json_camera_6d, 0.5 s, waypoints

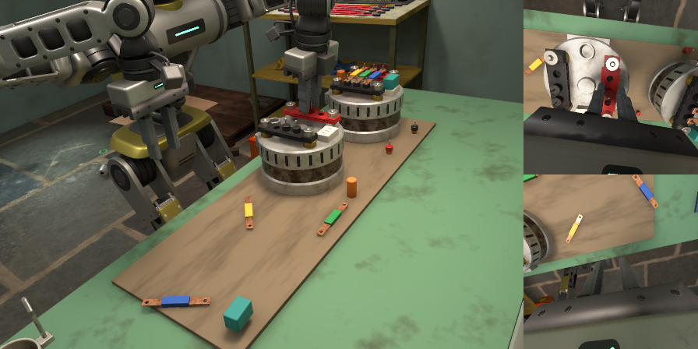R -158 -45 698, 10 85 52, -60 47 -65, 30. L 98 -146 892, 2 81 59, 69 -43 58, 22. Base. Camera 1338, -10 -85 -52
{"right": {"position": [-0.158, -0.045, 0.698], "rotation": [0.792, 0.245, -0.559, -0.601, 0.469, -0.647], "gripper": 0.030}, "left": {"position": [0.098, -0.146, 0.892], "rotation": [-0.719, -0.400, 0.568, 0.694, -0.432, 0.576], "gripper": 0.022}, "base": [0.000, 0.000, 0.000]}

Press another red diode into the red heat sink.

{"right": {"position": [-0.158, -0.045, 0.699], "rotation": [0.792, 0.245, -0.559, -0.601, 0.469, -0.647], "gripper": 0.030}, "left": {"position": [0.130, -0.177, 0.876], "rotation": [-0.719, -0.385, 0.579, 0.695, -0.430, 0.577], "gripper": 0.022}, "base": [0.000, 0.000, 0.000]}
